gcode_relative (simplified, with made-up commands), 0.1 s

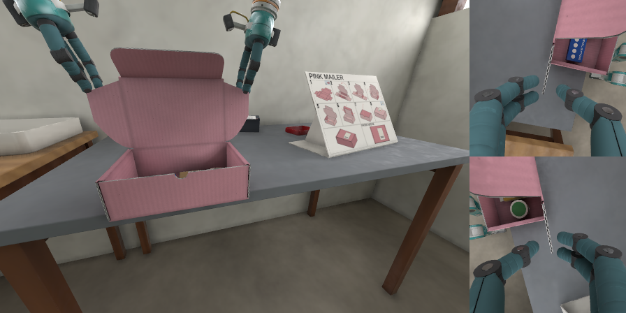R 616 -175 212, 3 25 -97, 99 -17 -1, 22, tips 0 -20 145, 12 20 146, -12 19 147. L 620 153 215, 3 -26 -96, -99 -15 1, 21, tips 0 19 145, 12 -19 146, -12 -19 146. Base. Camera 189 -26 201, 90 -26 -36, -28 -96 0

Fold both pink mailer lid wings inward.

T1 G91 G1 X0.1 Y1.8 Z-6.1 A0.0 B0.0 C0.0 S17.9
T1 M100 (thumb) 0.0 2.5 -1.2
T1 M100 (index) 0.0 -1.4 -0.8
T1 M100 (middle) 0.0 -2.5 -1.3
T2 G91 G1 X0.2 Y-1.7 Z-6.5 A0.0 B0.0 C0.0 S16.4
T2 M100 (thumb) 0.0 -4.1 -1.3
T2 M100 (index) 0.0 1.7 -0.8
T2 M100 (middle) 0.0 2.4 -0.2
